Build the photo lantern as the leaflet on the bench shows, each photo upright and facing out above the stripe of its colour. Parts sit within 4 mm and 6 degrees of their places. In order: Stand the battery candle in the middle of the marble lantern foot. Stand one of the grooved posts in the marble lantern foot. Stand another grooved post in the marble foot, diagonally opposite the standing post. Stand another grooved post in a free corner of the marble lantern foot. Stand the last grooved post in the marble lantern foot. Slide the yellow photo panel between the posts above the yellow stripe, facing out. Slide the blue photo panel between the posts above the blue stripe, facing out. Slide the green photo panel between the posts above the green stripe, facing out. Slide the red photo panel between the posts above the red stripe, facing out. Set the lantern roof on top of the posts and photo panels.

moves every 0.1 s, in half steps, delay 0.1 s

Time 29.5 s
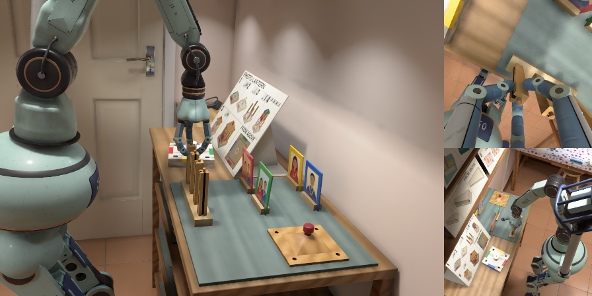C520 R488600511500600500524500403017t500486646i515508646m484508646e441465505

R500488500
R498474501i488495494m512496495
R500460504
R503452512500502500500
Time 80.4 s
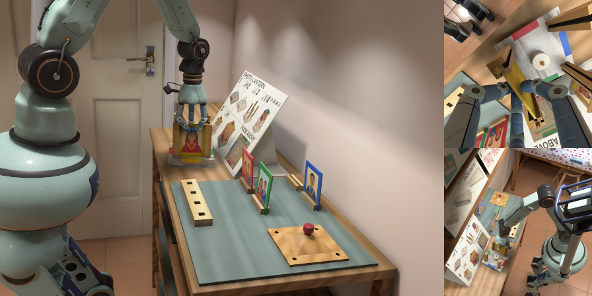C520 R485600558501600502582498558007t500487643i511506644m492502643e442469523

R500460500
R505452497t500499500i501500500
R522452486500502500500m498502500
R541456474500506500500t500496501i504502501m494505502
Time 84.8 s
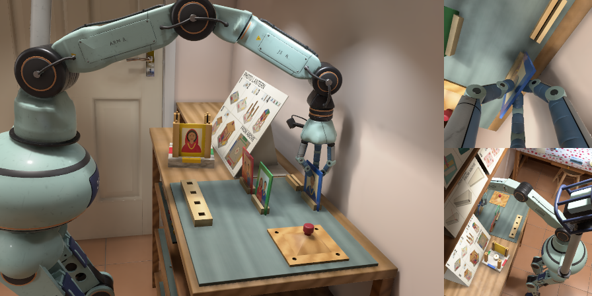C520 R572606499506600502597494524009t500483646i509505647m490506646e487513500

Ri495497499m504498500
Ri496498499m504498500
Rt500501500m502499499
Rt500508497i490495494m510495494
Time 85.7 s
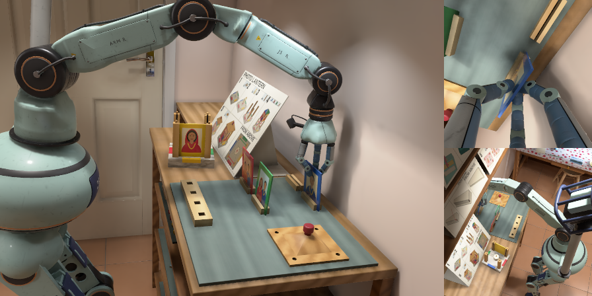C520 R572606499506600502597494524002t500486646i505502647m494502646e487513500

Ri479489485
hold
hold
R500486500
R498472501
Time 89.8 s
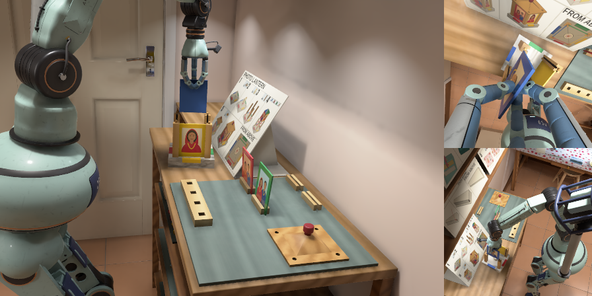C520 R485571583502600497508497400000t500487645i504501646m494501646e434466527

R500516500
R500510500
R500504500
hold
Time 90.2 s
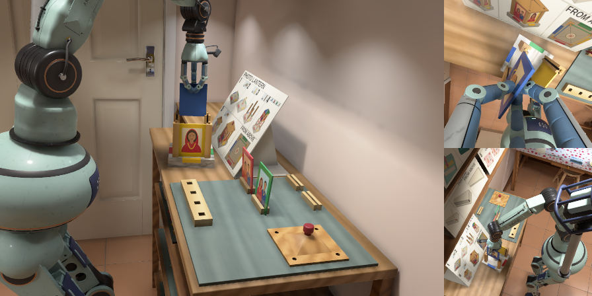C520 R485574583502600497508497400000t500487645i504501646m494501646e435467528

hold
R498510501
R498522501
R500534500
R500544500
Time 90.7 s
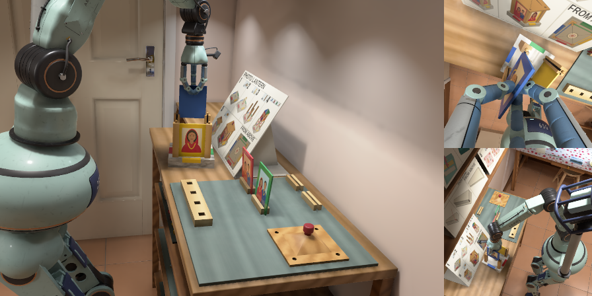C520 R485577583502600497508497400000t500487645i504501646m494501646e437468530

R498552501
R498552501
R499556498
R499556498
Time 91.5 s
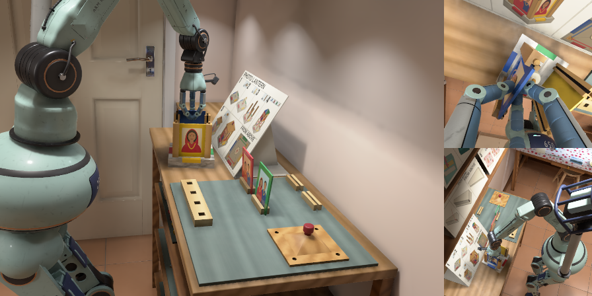C520 R484599583501600497508497400000t500487645i504501646m494501646e444476538

R500508500
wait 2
Rt500507497i489494493m511495494
Rt500499500i499500500m501500500
Rt500498500i502501500m498501500
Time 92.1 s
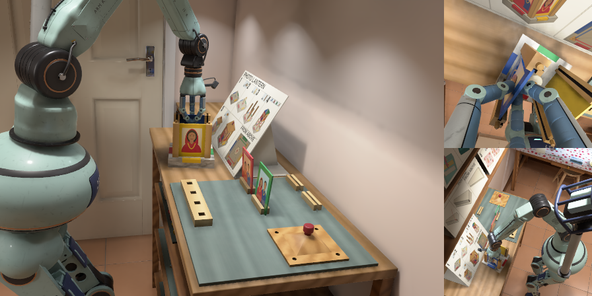C520 R484600584502600498508497400002t500486645i505502647m493502646e444476538

Rt500496500i503502500m497502500
R500502500t500494500i509506499m492505499
Rt500493501i509506500m493505500
Rt500497501m494505500
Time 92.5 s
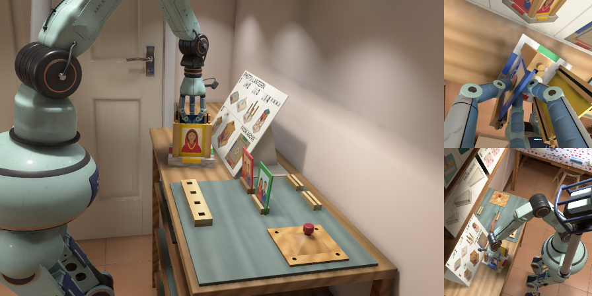C520 R484601584502600497508497400016t500479646i512506646m487506646e444476538

Rt500503501m497503501
hold
Ri501501500
hold
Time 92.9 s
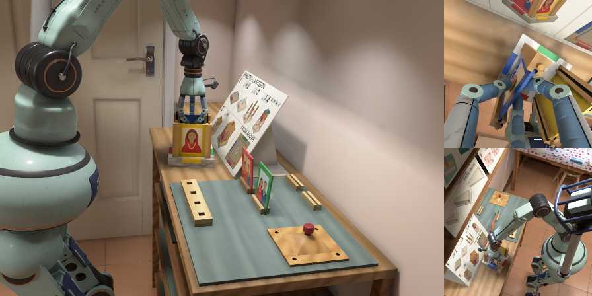C520 R484601584502600497508497400020t500482646i516509647m484509647e444476538

hold
R500488500
R500474500
R501462497
R503454493500502500500t500499500m499501500
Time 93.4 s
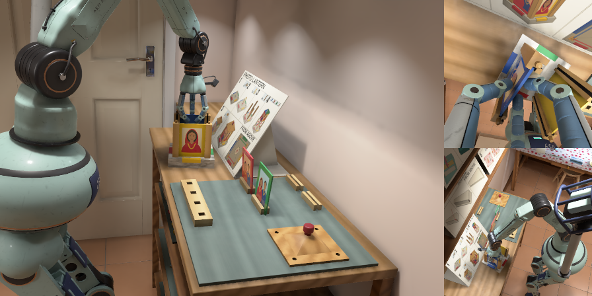C520 R484597583502600497508497400020t500482646i516509647m484509647e443474536

R512454478500510500500
R525456461500518500500t500498500i501501500m499501500
R535464443500528500500
R541474429500534500500t500498500i502501500m499501500
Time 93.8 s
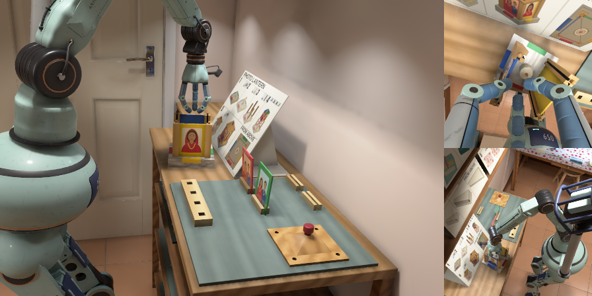C520 R488587577502600498498498400022t500481647i516509647m483510647e440470529

R544484423500534500500m499501500
R545490422500534500500i502501500m498501500
R547498421500536500500t500499500
R547504421500536500500t500498500m498501500
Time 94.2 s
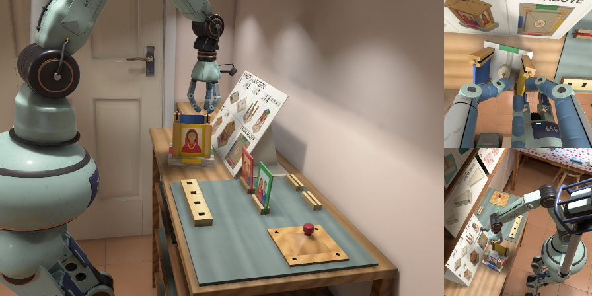C520 R498584560501600498472499404026t500479647i518510647m482511647e442468521

R546510419500534500500i501501500
R548514415499536498500t500498500i502501500m498501500
R548516415499534498500
R548516415500534500500
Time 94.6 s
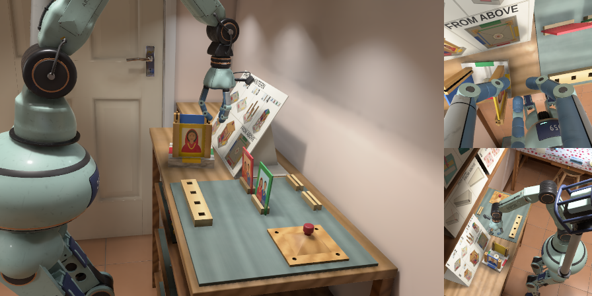C520 R508586542500600499447499415030t500477647i520511647m480512647e447469515

R548516418500534500500
R548514418499534498500
R548512418499536498500
R548512418499536498500
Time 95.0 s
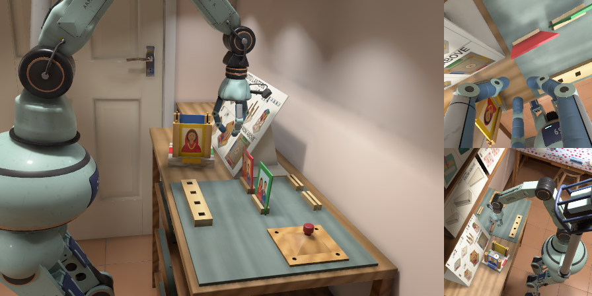C520 R518590524500600499426500432031t500476647i521512647m479512647e454472509

R546514419500534500500
R544514420500534500500
R543516421499534498500
R541516427499532498500
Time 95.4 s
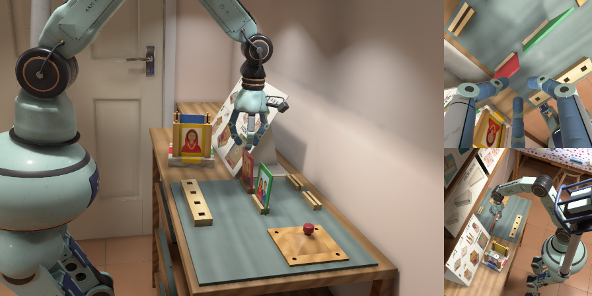C520 R528593506500600500411500454031t500476647i521512647m479512647e461477502

R533514437499526498500
R526514448500522500500
R520510464500516500500
R512506478499510498500
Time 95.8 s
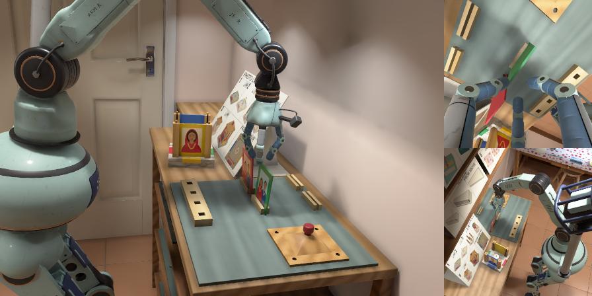C520 R535596492499600501404500472031t500476647i521512647m479512647e466482497

R505504490
hold
hold
hold
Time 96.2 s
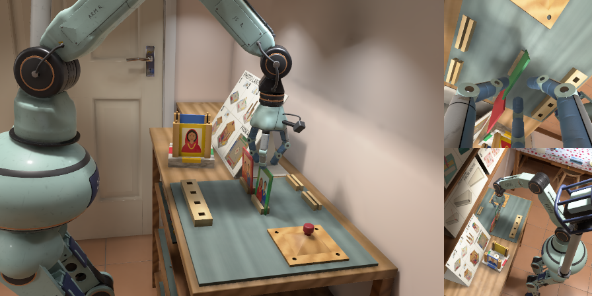C520 R536596490500600500403500475031t500476647i521512647m479512647e467482497

R502506499
R503514501500502500500
R503522501
R500528500t500501500i499500500m501499500
R500530500t500505499i494497498m506496498
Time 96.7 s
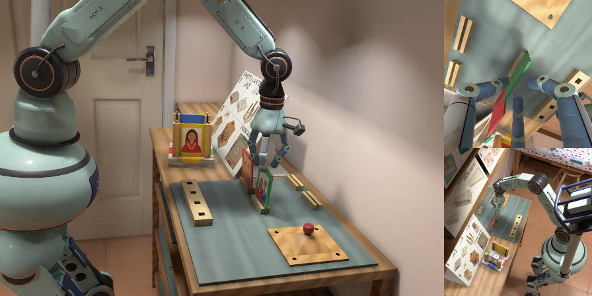C520 R537600490500600500403500476031t500476647i521512647m479512647e469485497

R498528501t500505500i496498500m505497500
R494522499t500502499i497498499m503498499
R491512496t500507497i491495496m509495496
R492504498t500502499i498498499m503499499
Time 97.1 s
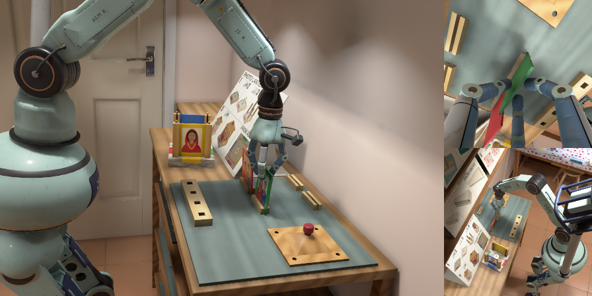C520 R536605490500600500403500476021t500481646i516510646m484509646e470486496

Rt500506498i493496497m508496496
Rt500509496i489493494m512493493
Rt500498501i502501501m498501501
Rt500501500i499499500m500499501
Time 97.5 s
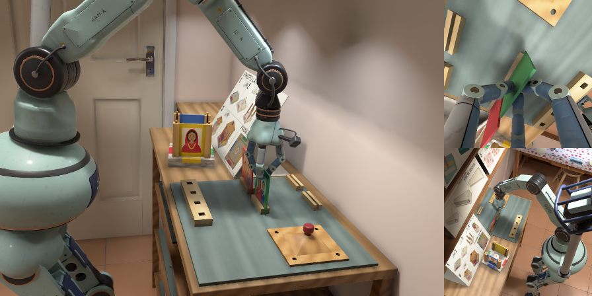C520 R535606490500600500403500476003t500488643i507504642m494504641e470486496

Rt500507497i493496497m506495497
Rt500511495i486492492m514492492
Rt500510495i489493493
Rt500510495i489493493
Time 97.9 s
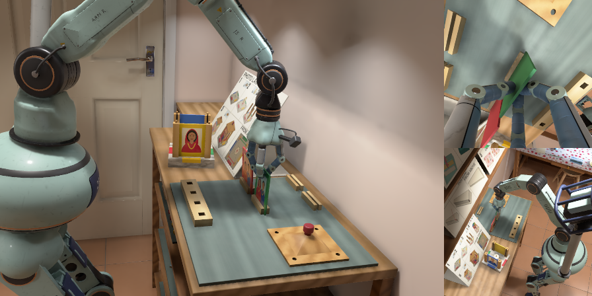C520 R535606490500600500403500476001t500488644i506504642m494504642e470486496

Rm512493492
Rt500510495
hold
R500498500
R500486500
R500474500
R497458502500494500500
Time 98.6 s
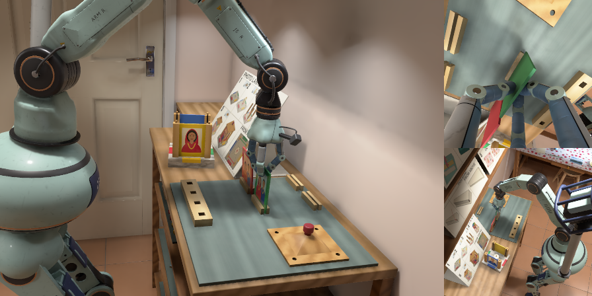C520 R535603490500600500403500476001t500488644i506504642m494504642e469485497

R493444504501482502500
R483434511499462503500
R476432518498444501500
R471436525500432500500
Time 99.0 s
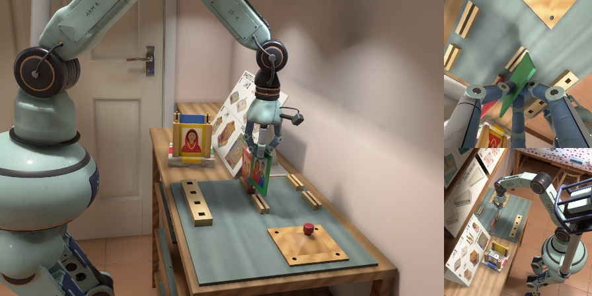C520 R532589492500600500413500451001t500488644i506504642m494504642e461477498

R468442532501428502500
R468448539501428502500
R466452547499430503500
R466456559499428503500
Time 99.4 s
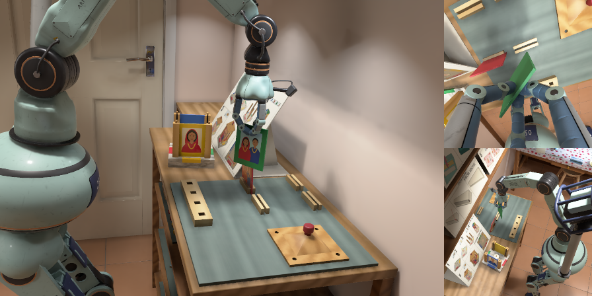C520 R525577501500600499451499413001t500488644i506504642m494504642e451470501

R464462567502428503500
R465468576502430503500
R464472586501430502500
R467474590501430502500
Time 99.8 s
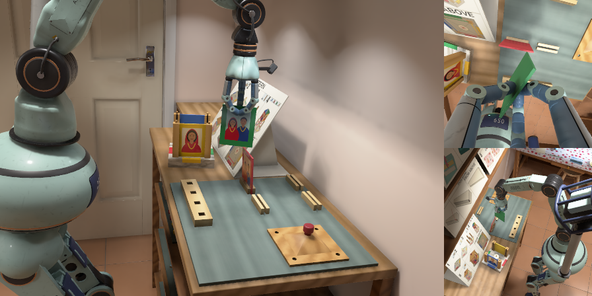C520 R517570518499600499504499400001t500488644i506504642m494504642e443465506

R468476591502430503500
R470480587504428502500
R472484584504428502500
R474488583504430502500
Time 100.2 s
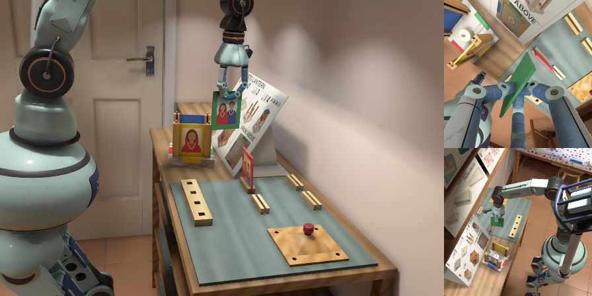C520 R510565537498600499556501417001t500488644i506504642m494504642e439464511

R476490581503430501500
R475496580501430502500
R475502580502430503500
R476510579504432502500
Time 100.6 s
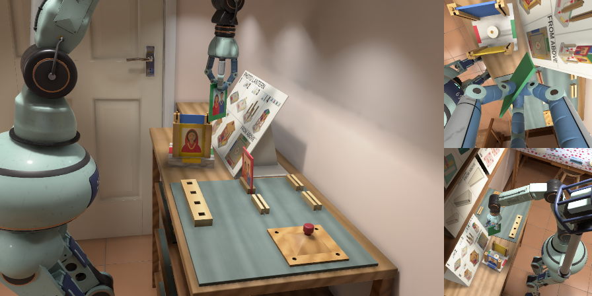C520 R505564555497600499590502457001t500488644i506504642m494504642e438465516

R477514576504436502500
R478514566503444501500
R482514554503454501500
R488510538503470501500
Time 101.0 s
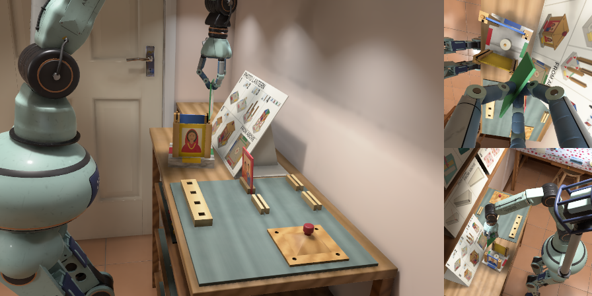C520 R500567570497600499600503499001t500488644i506504642m494504642e440467523

R493506523501480502500
R496502512
hold
R500500500502500499500
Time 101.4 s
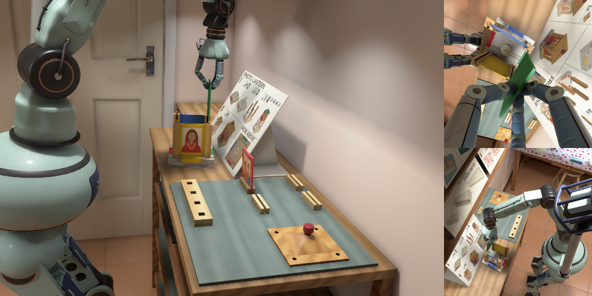C520 R499568573496600499600504508001t500488644i506504642m494504642e440468524

hold
hold
R500504500
R500508500
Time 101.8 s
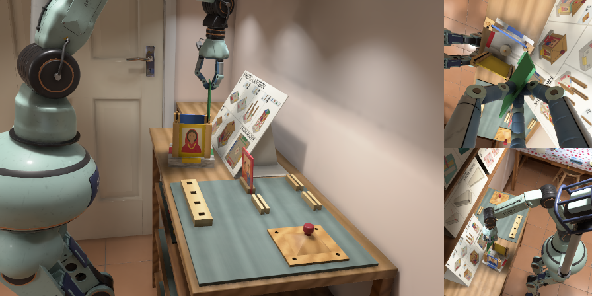C520 R499569573497600500600503508001t500488644i506504642m494504642e440468524

R500512500
R500514500
R500514500
R500514500
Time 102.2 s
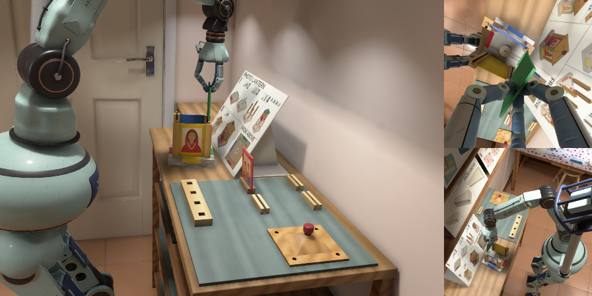C520 R499571573497600500600503508001t500488644i506504642m494504642e441469525

R500512500
R500508500
R500504500
hold
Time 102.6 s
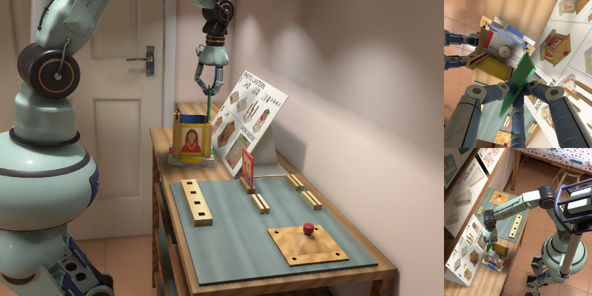C520 R499573573497600500600503508001t500488644i506504642m494504642e442469525

hold
R500510500
R500522500
R500534500
R500542500
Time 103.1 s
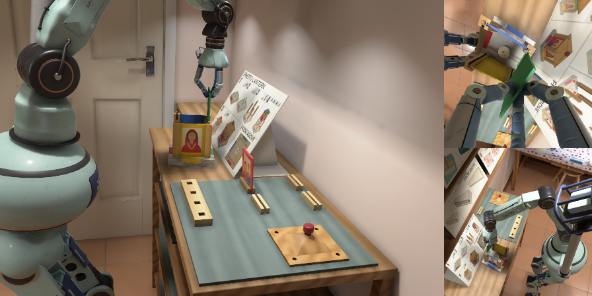C520 R499577573497600500600503508001t500488644i506504642m494504642e443470527

R500550500
R500552500
R500554500
R500554500
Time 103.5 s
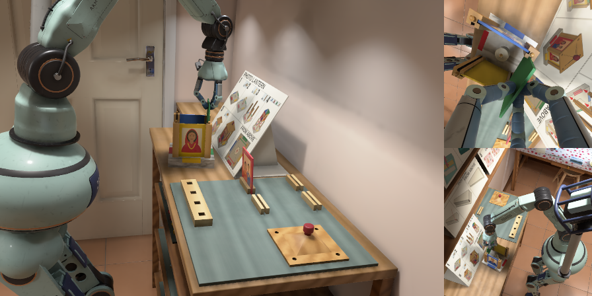C520 R499588573497600500600503508001t500488644i506504642m494504642e448474530

R499552498
R499546498
R500532500
R500520500
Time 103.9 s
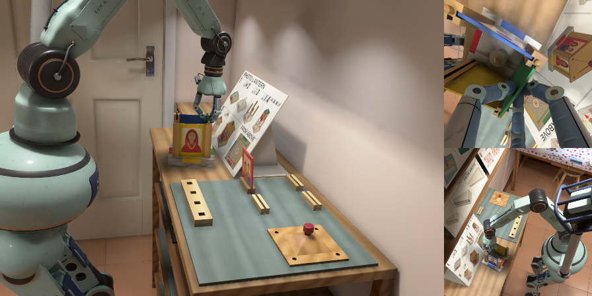C520 R499599573497600500600503508001t500488644i506504642m494504642e452478533

R500508500
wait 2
R500502500t500508497i492495495m509495495
Rt500503499i497498498m503498498
Rt500499500i501500500m499500500
Rt500498500i501501500m499501500
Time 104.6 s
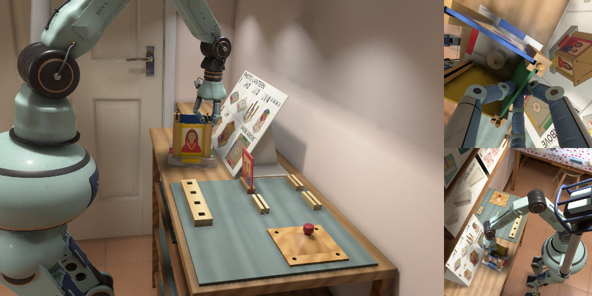C520 R499600573497600500600503508002t500488644i506504642m494504643e452479533

hold
hold
Rt500501499
R500498500
R500486500
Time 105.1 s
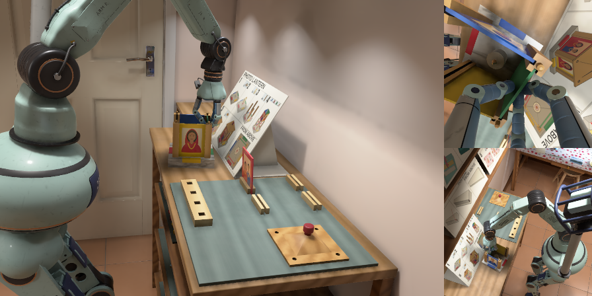C520 R499600573497600500600503508005t500486644i508505643m493505643e452479533

R500472500
R500458500
R504450495t500499500i501500500m499500500
R514450477500498500500
